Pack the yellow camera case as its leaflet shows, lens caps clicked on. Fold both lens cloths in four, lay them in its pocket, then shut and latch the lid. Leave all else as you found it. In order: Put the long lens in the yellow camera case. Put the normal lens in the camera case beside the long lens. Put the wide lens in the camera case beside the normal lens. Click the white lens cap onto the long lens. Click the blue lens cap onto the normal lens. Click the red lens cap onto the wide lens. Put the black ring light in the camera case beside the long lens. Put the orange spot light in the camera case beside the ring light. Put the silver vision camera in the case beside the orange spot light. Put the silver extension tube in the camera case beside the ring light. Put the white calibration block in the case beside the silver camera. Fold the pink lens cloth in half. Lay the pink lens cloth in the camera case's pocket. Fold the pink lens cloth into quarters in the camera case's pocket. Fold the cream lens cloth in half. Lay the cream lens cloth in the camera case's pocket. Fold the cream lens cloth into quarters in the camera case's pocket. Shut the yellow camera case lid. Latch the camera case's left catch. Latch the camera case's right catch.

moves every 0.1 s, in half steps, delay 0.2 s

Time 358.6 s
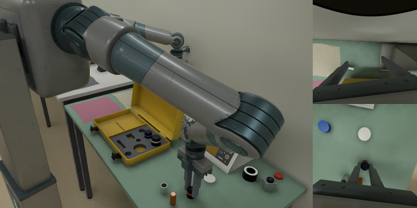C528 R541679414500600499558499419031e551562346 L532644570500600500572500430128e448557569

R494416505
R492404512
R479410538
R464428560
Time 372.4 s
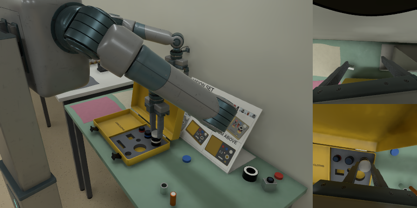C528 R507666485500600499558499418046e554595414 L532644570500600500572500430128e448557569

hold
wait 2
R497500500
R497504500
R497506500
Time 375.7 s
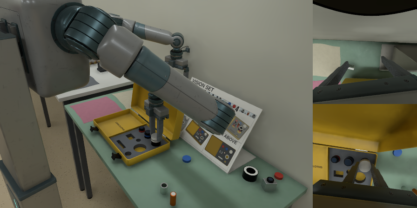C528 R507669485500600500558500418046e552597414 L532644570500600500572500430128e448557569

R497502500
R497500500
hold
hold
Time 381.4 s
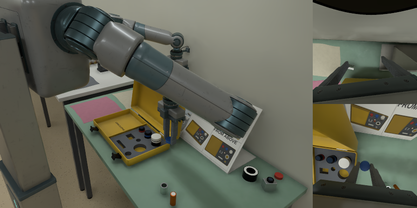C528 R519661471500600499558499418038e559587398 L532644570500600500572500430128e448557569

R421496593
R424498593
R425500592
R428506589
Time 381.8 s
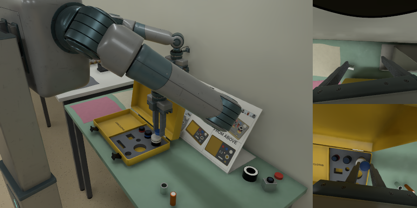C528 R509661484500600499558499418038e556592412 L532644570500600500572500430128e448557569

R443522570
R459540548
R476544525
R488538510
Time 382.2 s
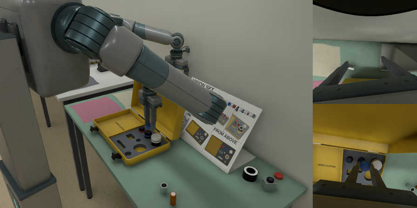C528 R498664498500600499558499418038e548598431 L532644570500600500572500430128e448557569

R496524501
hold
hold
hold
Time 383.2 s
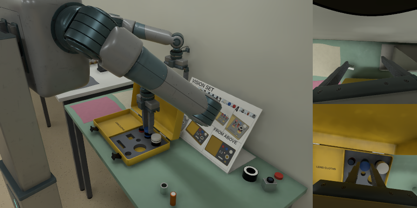C528 R497669499500600499558499418038e546601431 L532644570500600500572500430128e448557569

R499506498500500500500
R497506500
R497506500
R497508500
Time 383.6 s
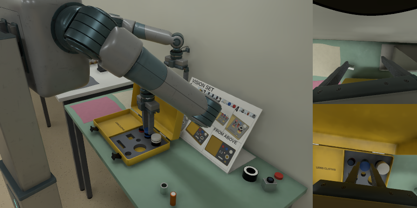C528 R497671499500600500557500418038e546601430 L532644570500600500572500430128e448557569

R497508500
R497508500
R499506498
R499506498
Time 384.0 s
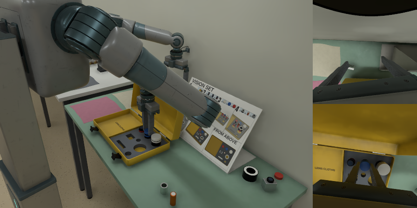C528 R497672499500600500557500418038e546601430 L532644570500600500572500430128e448557569

R499508498
R499510498
R499512498
R499514498
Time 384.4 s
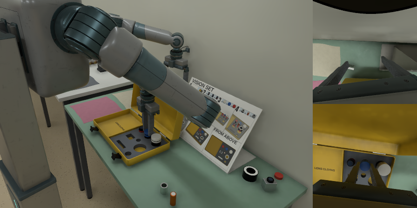C528 R497672499500600500557500418038e546602430 L531644570500600500572500430128e448557569

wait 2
R499508498
R499502498
R499498498
R499494498
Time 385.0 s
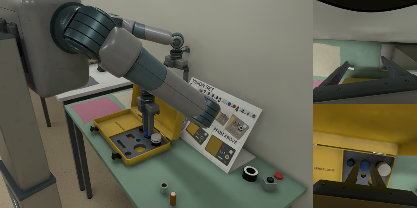C528 R497673499500600500557500418038e546602430 L531644570500600500572500430128e448557569

R499492498
hold
hold
hold
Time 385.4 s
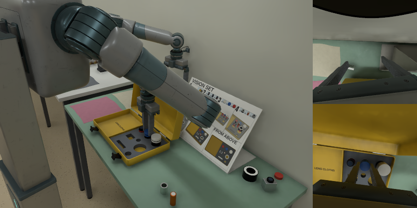C528 R497672499500600500557500418038e546602430 L532644570500600500572500430128e448557569

hold
hold
R497502500
R497504500
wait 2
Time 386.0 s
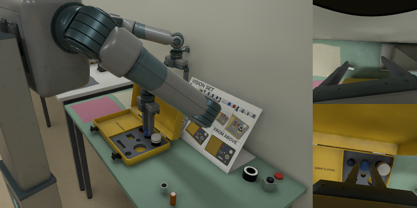C528 R497672499500600500557500418038e546602430 L532644570500600500572500430128e448557569

hold
hold
R499498498500500500510
R499498498500500500509
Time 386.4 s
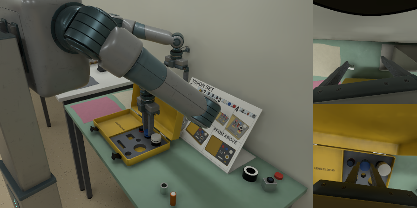C528 R497673499500600500557500418038e546602430 L532644570500600500572500430128e448557569

hold
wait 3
R497490500
R497478500
R498458501
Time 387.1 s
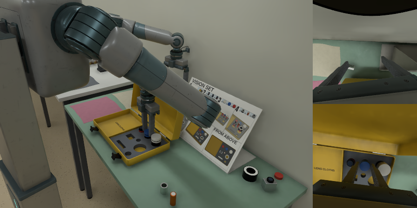C528 R497673499500600500557500418047e546602430 L532644570500600500572500430128e448557569

R502442496
R518440475
R536446450
R554464427502502499500e540470419
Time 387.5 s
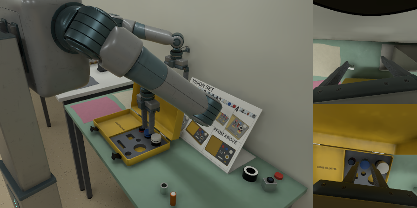C528 R497668499500600500557500418047e547600431 L532644570500600500572500430128e448557569

R566480413500504497500
R572492405
R574496404499504498500
R574496404500504500500
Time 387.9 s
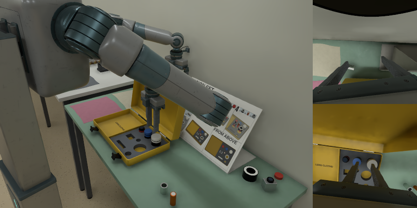C528 R505661488501600501556500417047e554594416 L532644570500600500572500430128e448557569

R572496405500506500500
R574496404
R574496404500504497500
R575496403500504497500
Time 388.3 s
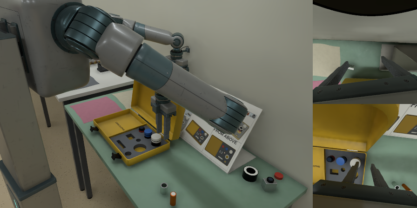C528 R516661476501600501555500416047e558589402 L532644570500600500572500430128e448557569

R575496403500504497500
R575496403
R574496404500506500503
R574496404
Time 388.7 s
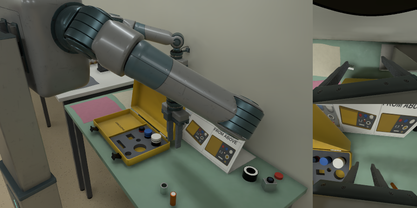C528 R528660461502600501553500415047e560580383 L532644570500600500572500430128e448557569

R575496403500506497500
R578496406
R580496409500506497500
R587496416
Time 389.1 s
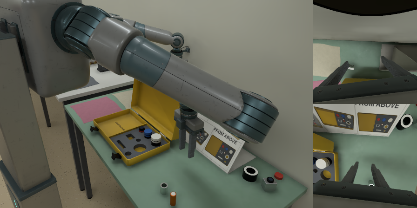C528 R540660446502600501551500414050e559569366 L532644570500600500572500430128e448557569

R594498426502506499500
R600498436502506499500
R606498447500506497500
R612498460502508496500
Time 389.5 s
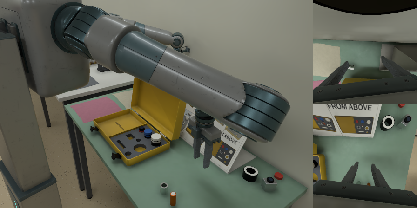C528 R553660432503600502548500412050e556558353 L532644570500600500572500430128e448557569

R617498472502508496500
R620500485501510494500
R620500495501510494500
R619502506501510494500
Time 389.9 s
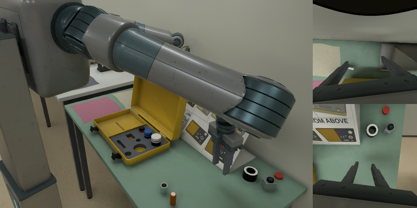C528 R573661425504600502544500410050e555553349 L532644570500600500572500430128e448557569

R618502515501510494503
R619500522503508495500
R620500524502508493500
R618502525502508493500e525526562
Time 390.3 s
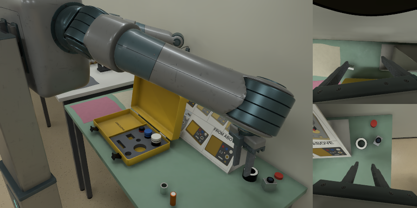C528 R590661425506600502540500408053e557555353 L532644570500600500572500430128e448557569

R617504526501510494500
R614514529501510494500
R607524534502508496500
R598540539
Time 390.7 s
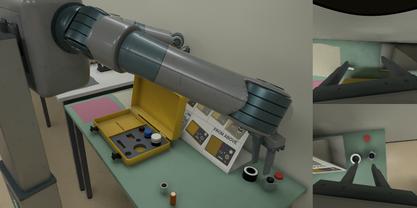C528 R609662429508600503536500407053e560559361 L532644570500600500572500430128e448557569

R588554542
R573558542
R556556537
R537546529
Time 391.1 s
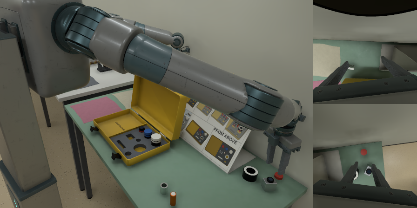C528 R625668435509600504533501406053e564566376 L532644570500600500572500430128e448557570

R524534519
R512518511
hold
R500500503
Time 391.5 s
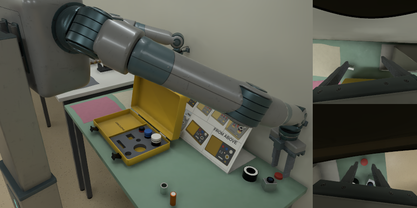C528 R633676440509600504533501406053e565573389 L532644570500600500572500430128e448557570

hold
hold
hold
hold
hold
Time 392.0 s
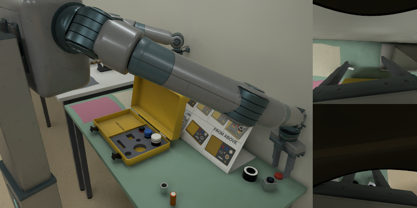C528 R634677441510599504533500406053e564574391 L532644570500600500572500430128e448557570

R496496501
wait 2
R496498501
R496504501
R496512501499502498500
R496520501
R496526501
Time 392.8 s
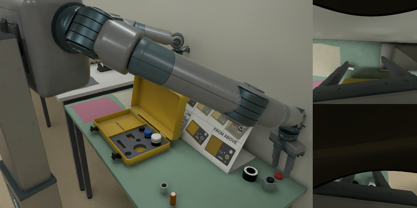C528 R634678441510599504533500406053e564574392 L532644570500600500572500430128e448557570

R496528501
R497524500
R497516500
R497508500
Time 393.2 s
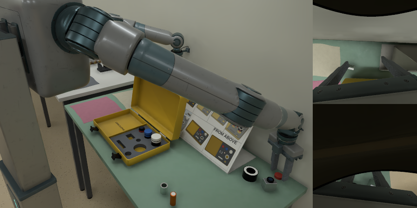C528 R634683441510599503532500405053e564577395 L532644570500600500572500430128e448557570

hold
hold
hold
R496496501500500500460
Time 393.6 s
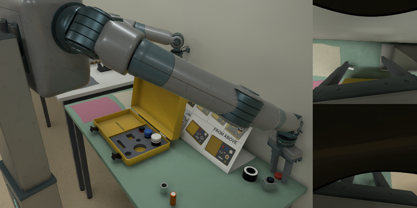C528 R634684441510599503532500405053e563578396 L532644570500600500572500430128e448557570

R496496501500500500460
R496496501500500500462
hold
hold
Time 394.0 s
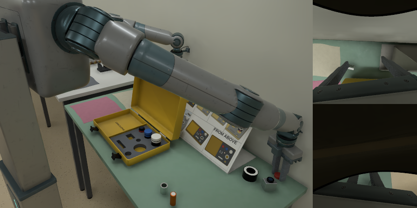C528 R634684441510599503532500405032e563578396 L532644570500600500572500430128e448557570

hold
R496486498
R496474498
R495454497
R493436498
R491414495
R482400491
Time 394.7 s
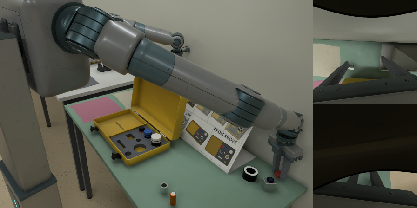C528 R634681441510599503532500405032e564577394 L532644570500600500572500430128e448557570

R459402484
R433416475500498500500
R407444468500494500500
R389466462
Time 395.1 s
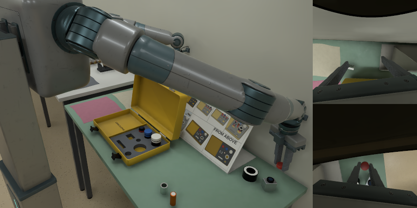C528 R631666440511599503532499405032e565566380 L532644570500600500572500430128e448557570

R380484461500492503500
R378492460
R378494460500492503500
R378496460
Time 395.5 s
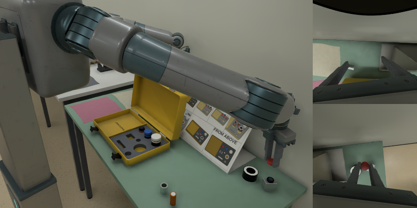C528 R615661434512599503535499406032e562560365 L532644570500600500572500430128e448557569

R378496460500492503500
R378496460
R377494463501494502500
R378494468501494502500
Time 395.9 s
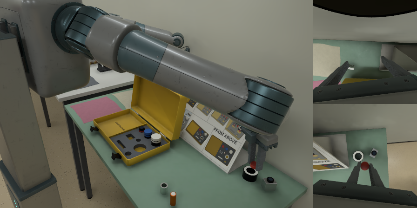C528 R597660428511599503538499408032e557555354 L532644570500600500572500430128e448557569

R377494476501492502500
R376496487500492503500
R376496503500492503500
R376496519500492500500
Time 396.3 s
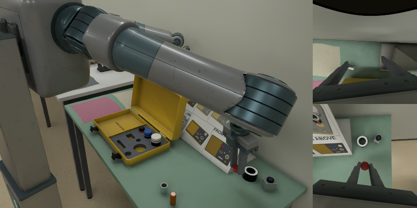C528 R579660423511599504541500409032e554551347 L532644570500600500572500430128e448557569

R380496533500494500500
R384496548500494500500
R393496562
R398496575498494501500e523564566
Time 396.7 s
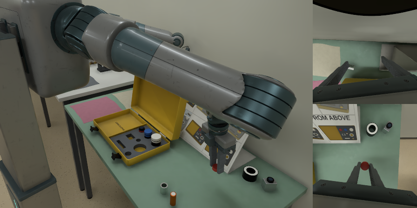C528 R562660425510599505545500411032e554552347 L532644570500600500572500430128e448557569

R409496584
R415496592500494500500
R421496596
R421496596500494500500
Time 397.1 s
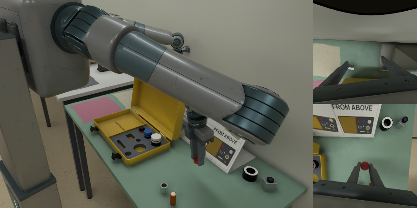C528 R546659435510599505547499412032e556561355 L532644570500600500572500430128e448557569

R422496597
R422498597500496500500
R423498599500496500500
R422498600502496499500
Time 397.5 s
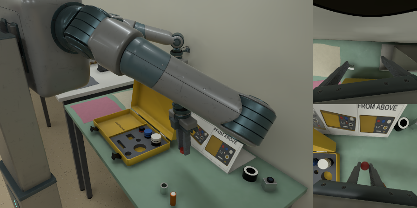C528 R534659450509599505549499413032e559574370 L532644570500600500572500430128e448557569

R422498600502496499500
R422496597500496500500
R422496597500494500500
R422496597
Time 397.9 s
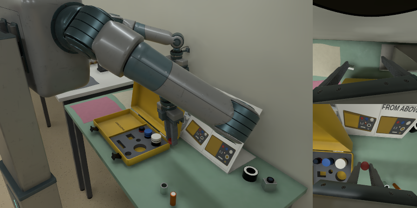C528 R521659468510599505551499414032e558588394 L532644570500600500572500430128e448557569

R422496597500496500500
R422498597500496500500
R420498598502496499500
R420498598502494499500
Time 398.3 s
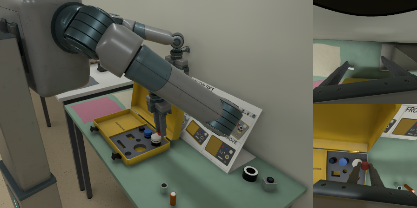C528 R510659483509599505553499415032e553596414 L532644570500600500572500430128e448557569

R423496599e456516626
R425498597501496502500e464494627
R428508592501496502500e464490617
R435520581
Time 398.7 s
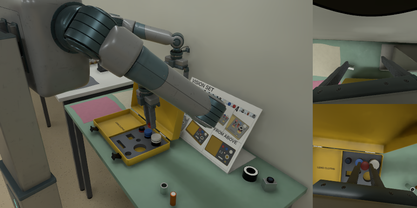C528 R498659498510599505555499417032e546599434 L532644570500600500572500430128e448557569

R453542556
R471556531502498499500
R488556510
R494544502
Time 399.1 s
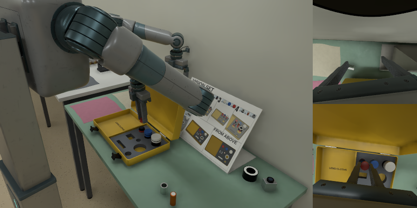C528 R489663510509599505557499418032e541600446 L531644570500600500572500430128e448557569

R497526500
hold
hold
hold
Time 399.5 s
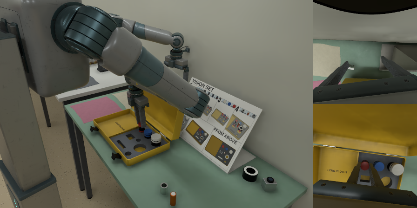C528 R488670511510599506557499418032e539602446 L532644570500600500572500430128e448557569

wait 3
R500498497
R500500497
hold
hold
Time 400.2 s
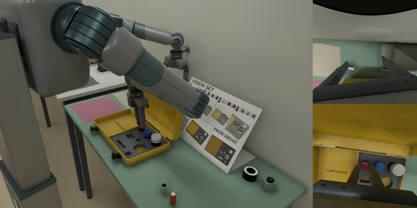C528 R488670511510599506557500418032e539602445 L532644570500600500572500430128e448557569

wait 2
R500502500500500503500
R502504499
R502506499
R499506498
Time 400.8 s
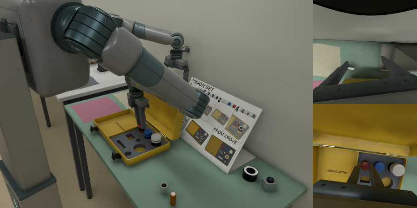C528 R488671511509599506557500418032e539602445 L531644570500600500572500430128e448557569

R499508498
R499508498
R499508498
R499506498
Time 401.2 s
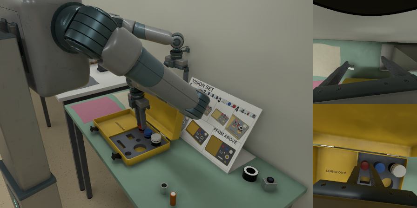C528 R488672511508599506557500418032e539602444 L532644570500600500572500430128e448557569

R499506498
R499506498
R499506498
R497506500
